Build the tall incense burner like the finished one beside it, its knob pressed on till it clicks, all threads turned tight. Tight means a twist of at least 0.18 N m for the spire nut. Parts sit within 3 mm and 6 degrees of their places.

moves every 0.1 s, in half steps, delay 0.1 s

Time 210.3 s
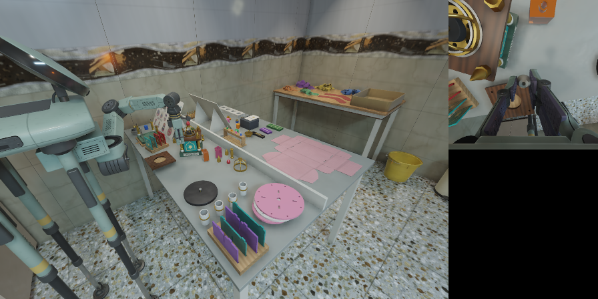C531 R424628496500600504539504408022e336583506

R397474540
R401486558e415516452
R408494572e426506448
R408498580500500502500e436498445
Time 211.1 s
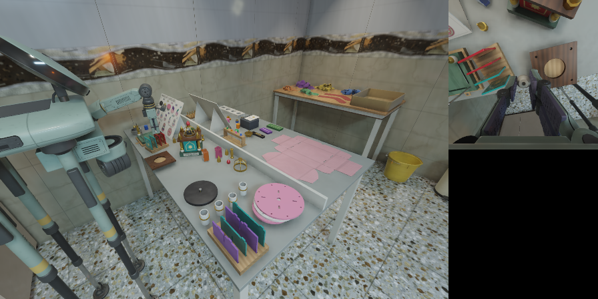C531 R382621522499600502539503408022e304588487

R409500582500500500500e481502479
R412500581500500500500
R410500580498502500500e496494491
R410502578e502484492
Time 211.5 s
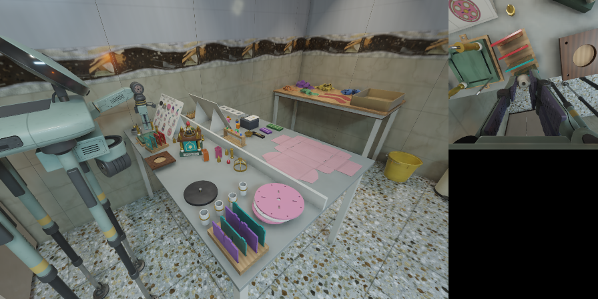C531 R363621540500600501538501408022e299589482

R417504574
R430510565
R451516545500500502500
R470516528
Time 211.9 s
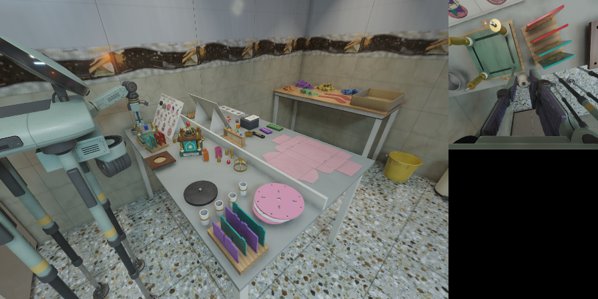C531 R346622555501600500538500407022e300588482

R489510512
R497504503
hold
hold
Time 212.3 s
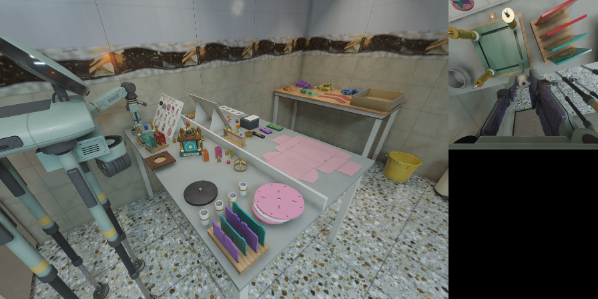C531 R342624559500600500538500407022e300589483

R502522500
R502544500
R500560502
R500566500
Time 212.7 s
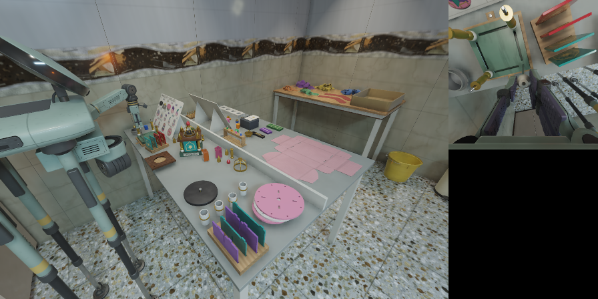C531 R342629559500600500538500407022e299591483

R500570500
R500572500
R500570500
R500560500
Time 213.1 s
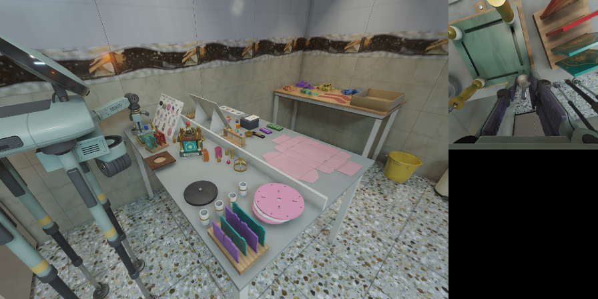C531 R342644559500600499538500407022e296599483

R500540500
R500524500
R500510500
hold
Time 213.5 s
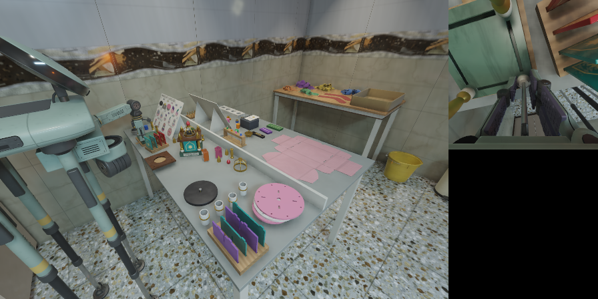C531 R342653559500600500538500407022e295603483

hold
R500498500500500500515
hold
R500500500
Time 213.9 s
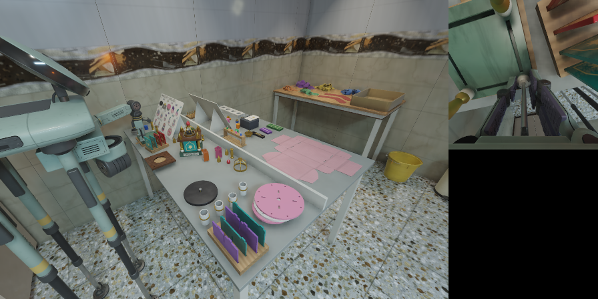C531 R342654559500600500538500407023e295604483

hold
hold
hold
R500492500
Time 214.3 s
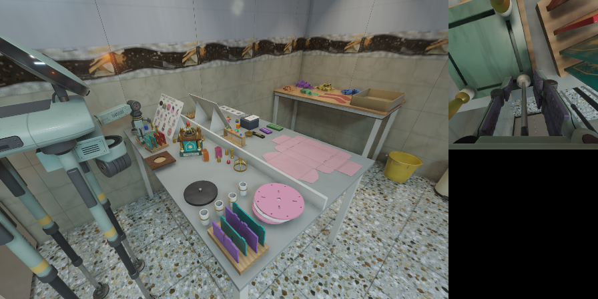C531 R342654559500600500538500407037e295604483

R500448500
R500402500
R500380498
R505386495
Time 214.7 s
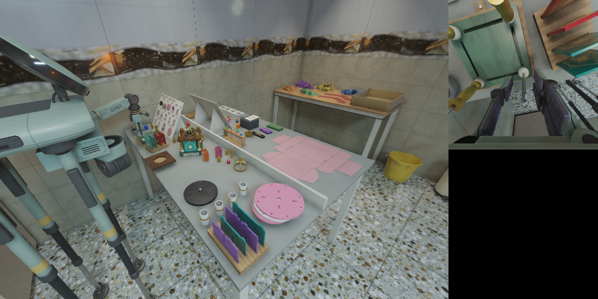C531 R342640559500600500538500407037e296598483

R520406485
R537434468500500500497
R561466447
R579494431
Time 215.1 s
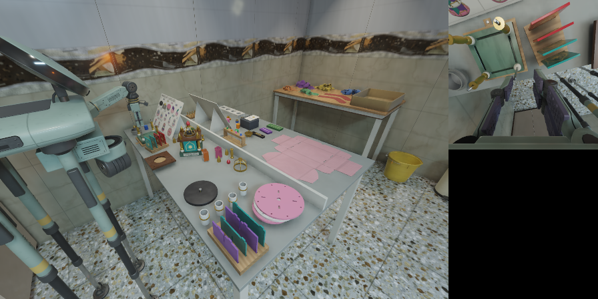C531 R347621554500600500538500407035e300588482

R589510424500498500500
R589514424502498500500
R592514420
R592514420e515498516
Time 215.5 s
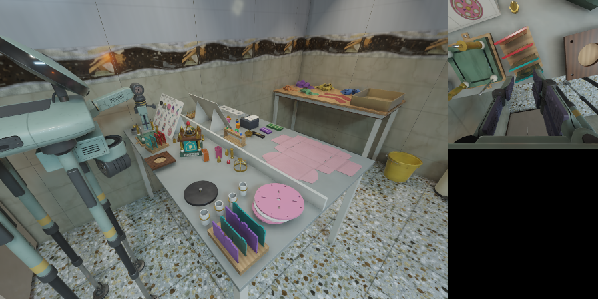C531 R366623537499600502539502408034e300585480

R592512422e521498524
R594514421500498500500e527502534
R590514422e534496535
R593514418e545510551
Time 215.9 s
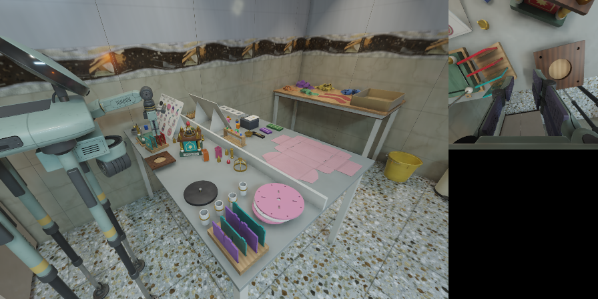C531 R386626520498600503539503408034e304584485

R592512422e555504553
R593514425500498498500e564492549
R595512427e578500557
R596510438e590496554
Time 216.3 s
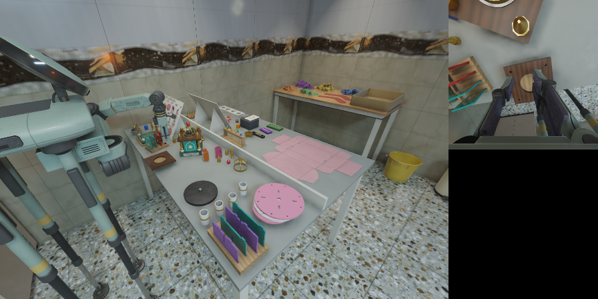C531 R406629503498600504540504409034e316583495

R605510459e602482544
R612510481e613498549
R616508498499502498500e619518551
R618510507e619512536
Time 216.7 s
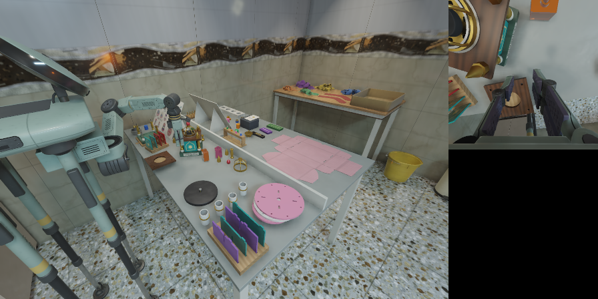C531 R429631495498600503540503408034e338581506

R621508512
R622508514499502498500
R622508514
R622508514
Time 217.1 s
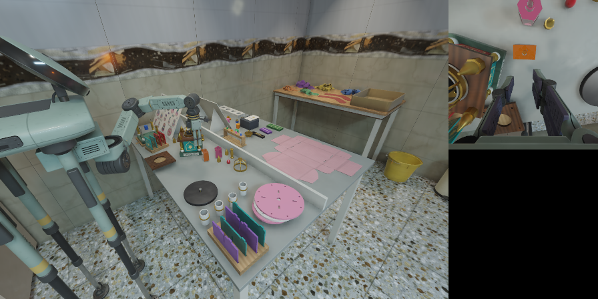C531 R455632497498600501539502408034e364583511

R622506514
R624508515501502496500
R624508515499502496500
R618510515
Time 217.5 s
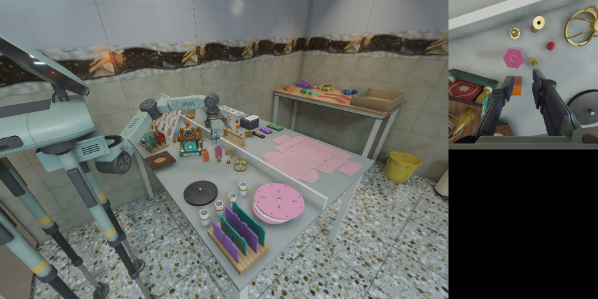C531 R478634498499600501538501408034e390585508

R606518514
R588528512
R555532510
R527528509500502498500
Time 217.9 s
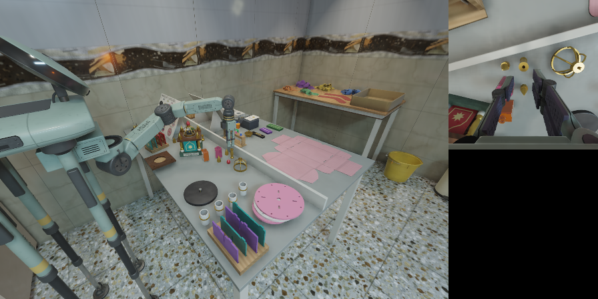C531 R502638500499600500538500408034e412590500

R508518508
R501508502500500498500
R500500502
hold
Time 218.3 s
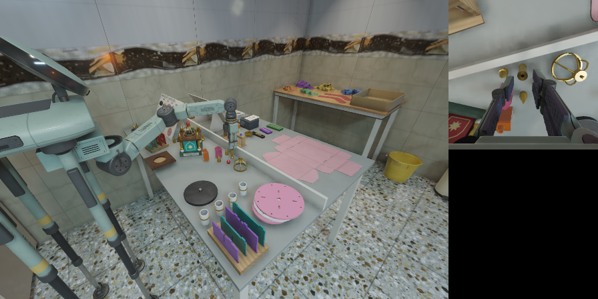C531 R504642501500600500538500407034e415592499

hold
hold
R501532502
R501560502
R501568502
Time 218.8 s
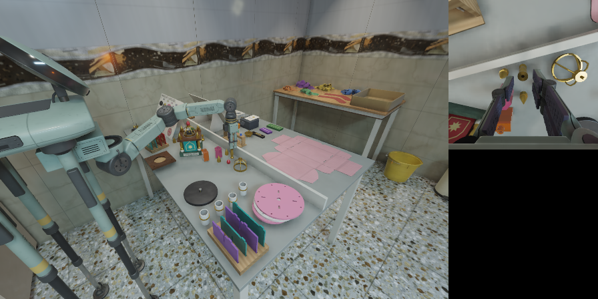C531 R504643501500600500538500407034e414593500

R500556502
R498538500
R500522500500500500476
R500510500
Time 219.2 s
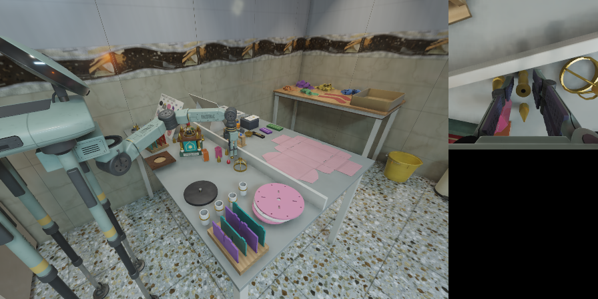C531 R504656501500600500538500407034e414599502

R500504500
hold
hold
hold
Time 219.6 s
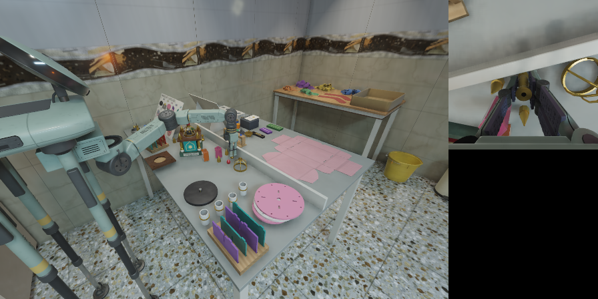C531 R504657501500600500538500407018e414599502

R500500500
hold
hold
R500454500
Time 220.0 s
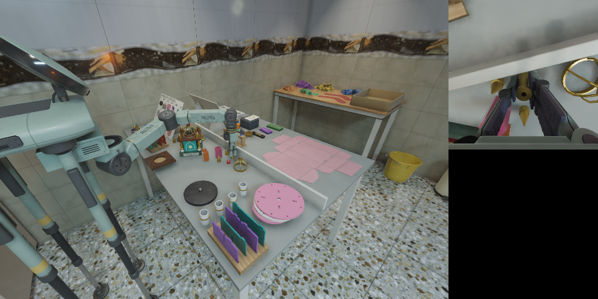C531 R504657501500600500538500407018e414599502

R498406500
R487388501500502500500
R472402503498506500500
R449420508496510499500
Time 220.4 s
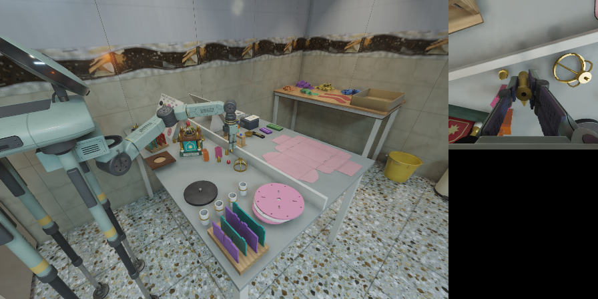C531 R503641501500600500537500407018e414592500

R426428508496512499500
R411434509496514499500
R409440510494516499500
R404442511494518499500
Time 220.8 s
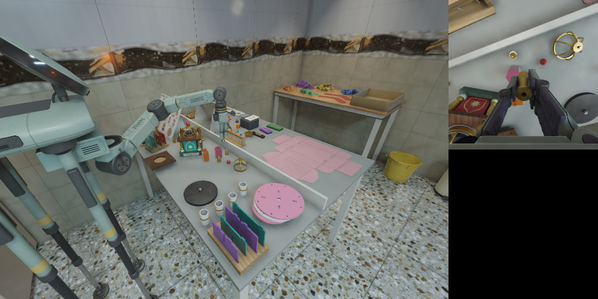C531 R489625503502600498529497404018e400584504

R404442511494518500500
R409442510494516500500
R417448510494514499500
R434460508496512499500
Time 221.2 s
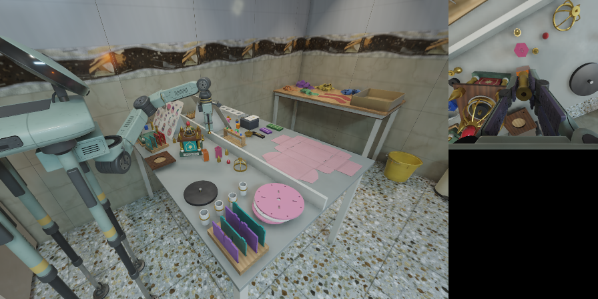C531 R469612505503600494516493402018e381579508

R460474504496508501500
R481488501498504501500
hold
hold
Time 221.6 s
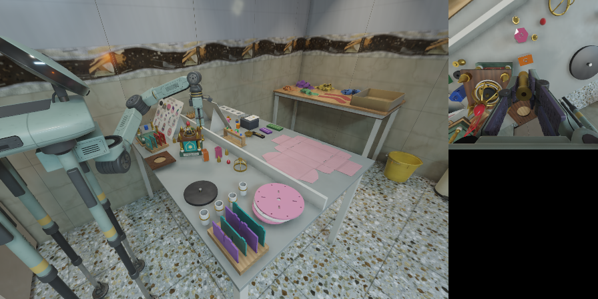C531 R459606507503600491510491401018e373578509

hold
hold
hold
R500502502
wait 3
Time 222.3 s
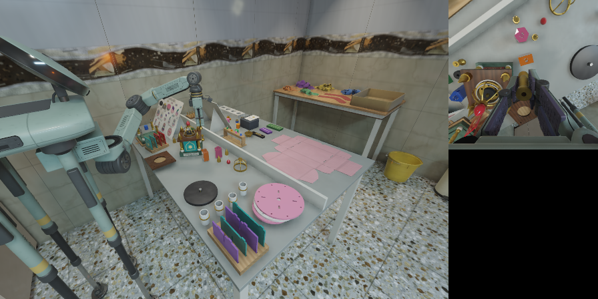C531 R459606507503600491510491401018e373578509

B497502500
B489510500
B479520500
B472526501
B473526501
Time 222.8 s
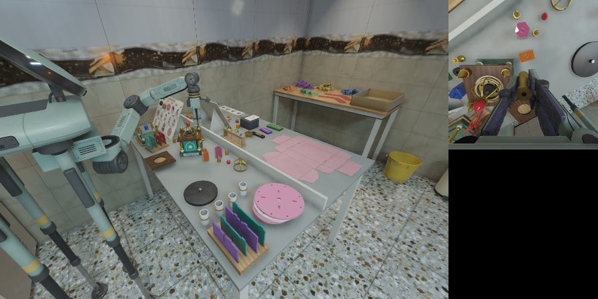C531 R455607507502600491510491401018e367578509

B479520500
B490509500
hold
hold
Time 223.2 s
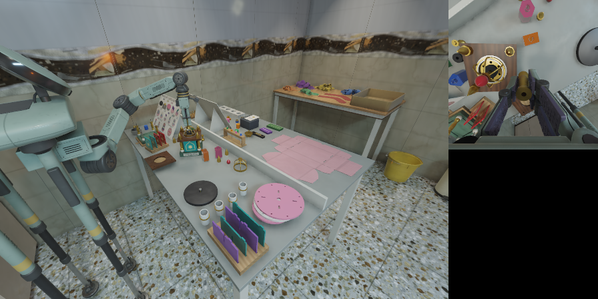C531 R440606509503600491510491401018e354578511

hold
R498498500
hold
hold
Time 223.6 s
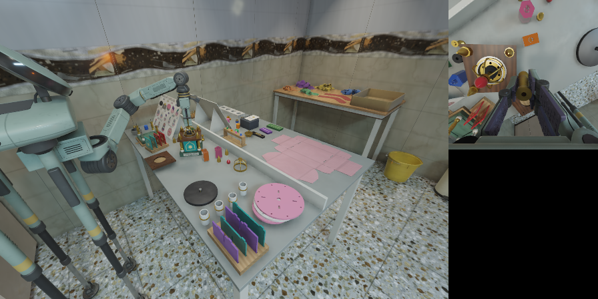C531 R441606509503600491510491401018e355578511

hold
R458504520502510500500
R415508543502518499500
R394510552502522499500
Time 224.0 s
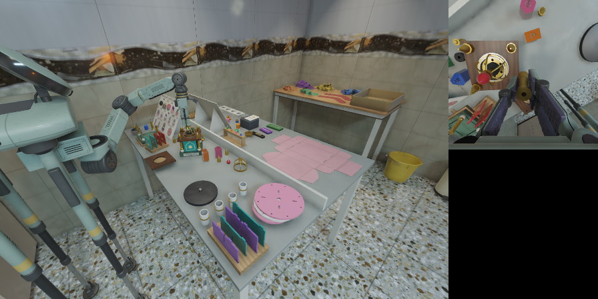C531 R435607512502600492506492400018e352579511

R397510550502524500500
R401510549504524501500
R399510551504522501500e414502482
R397508550503522503500e415498477
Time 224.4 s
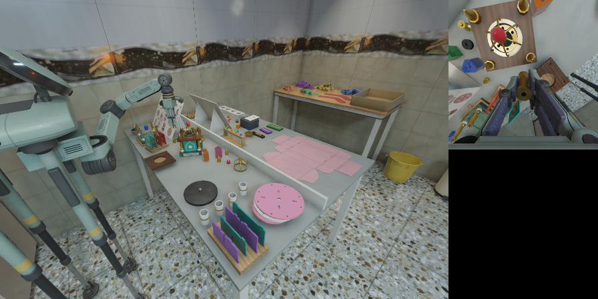C531 R415609522503600494490494401018e332585512

R399508551503522503500e421496472
R400510551502522500500e423496468
R399510551502522500500e429504470
R401510549504522501500e435496463
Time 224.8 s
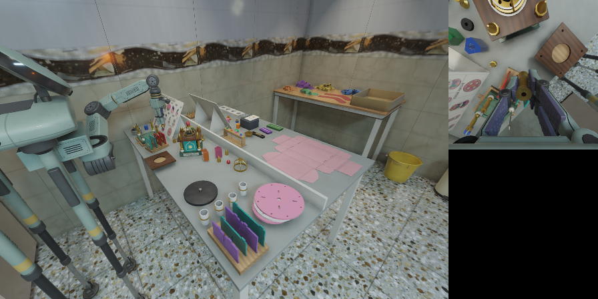C531 R390612534501600496472496404018e314584506

R399510551504524501500e439500464
R397508550503524503500e446508470
R401510549503522503500e453498465
R403510550504522501500e457498466
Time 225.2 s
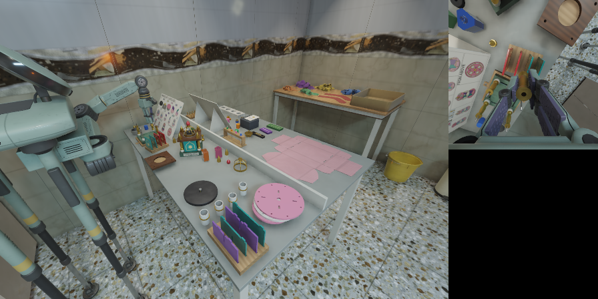C531 R368614546500600498456498410018e300585499

R401510549504522501500e461512474
R408514547504520501500e469516482
R420518540503518503500e477496478
R446518528501514502500e484490482
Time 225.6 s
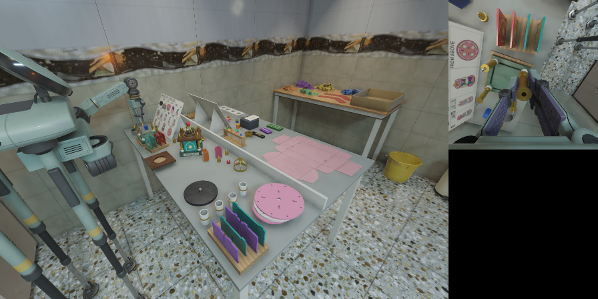C531 R348617556500600500443500418018e292587494

R469516515501508502500
R490510508
hold
hold
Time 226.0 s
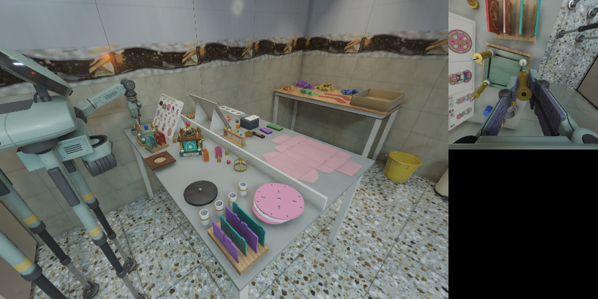C531 R342620559499600501438500421018e289586491

R500500498
R500504498
R500516498499500498500
R502532499497500495500
R502548499
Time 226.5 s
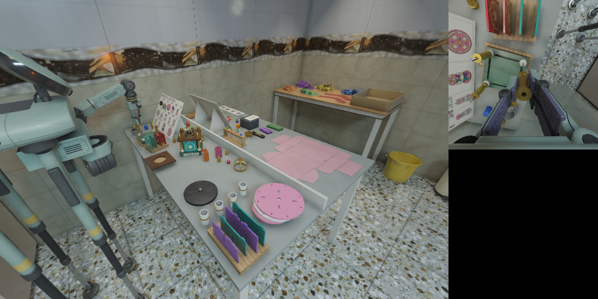C531 R342621559499600501438500421018e289587491

R500556500
R500560500
R500562500
R500558500
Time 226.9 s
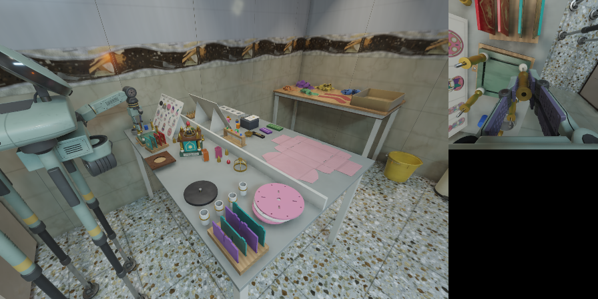C531 R342633559501600500438500421018e286593491

R500548500
R500534500
R500518500
hold
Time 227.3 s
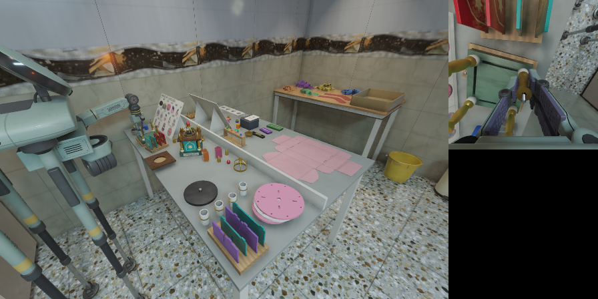C531 R342643559501600499438500421018e284599491

hold
hold
hold
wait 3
R500498500500500500516
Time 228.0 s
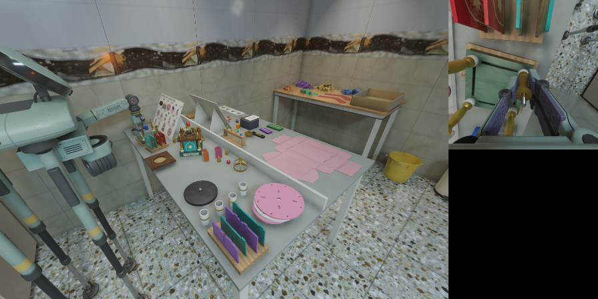C531 R342644559501600500438500421018e284599491

hold
hold
hold
hold
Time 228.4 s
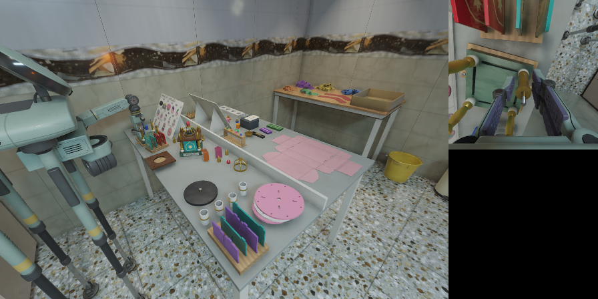C531 R342644559501600500438500421034e284599491

hold
R500478500
R500434500
R503408497
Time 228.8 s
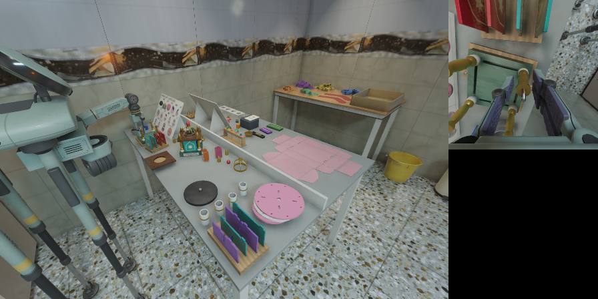C531 R342640559501600499438500421034e284598491

R504410491
R516434477500502500500
R531466458500504500500
R546498441500506500484
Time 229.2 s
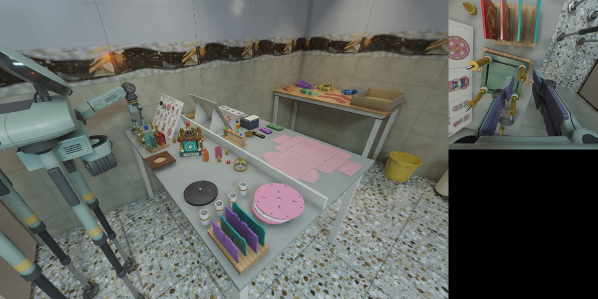C531 R345623555501600500438500422034e287589491

R555518429500506502500
R555530427500506500500
R550536434500506500500
R540538448e496508499
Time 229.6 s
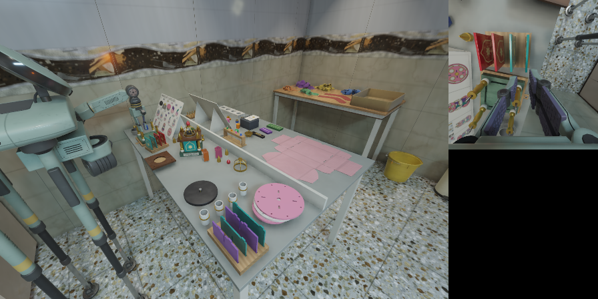C531 R356628540500600501434501425018e285589489

R524532471498502500500e498504500
R512522485
hold
hold
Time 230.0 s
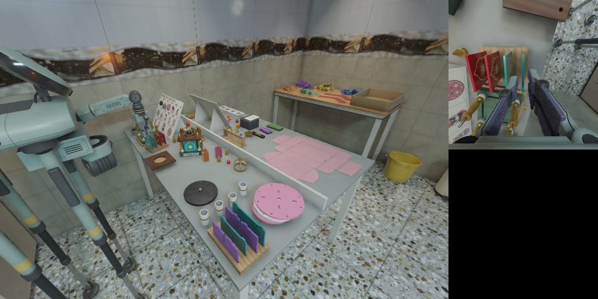C531 R361633534500600500433500426018e285590488

hold
R500524500500502500500
R500548500
R500554500
